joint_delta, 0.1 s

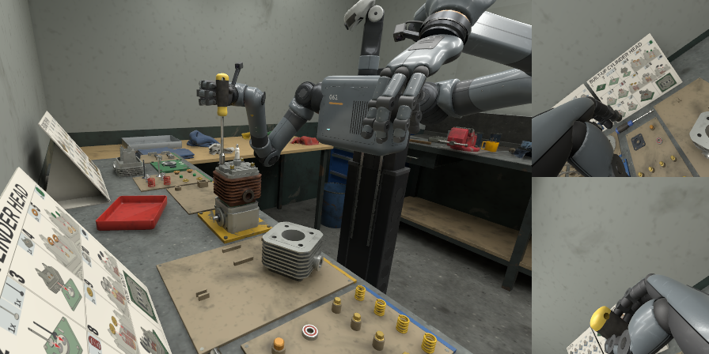R joints 17 27 -8 134 38 -48 94, 570 -86 368, 27 96 -2, 96 -27 2, 25, tips 17 23 124, 25 64 125, 6 64 124, -14 62 120. L joints 24 103 -3 118 90 -70 36, 539 371 327, 0 0 -100, -100 0 0, 96, tips 17 13 122, 29 -106 123, 6 -107 125, -18 -107 121. Torso joints 670. Base. Camera 976 585 379, -62 -73 -29, -77 64 4

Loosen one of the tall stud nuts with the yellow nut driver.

R529587539446769533372485t506548478i498473488m500489497r500493498 L505497495499498498500500t500500500i500500500m500500500r500500500 B500500500
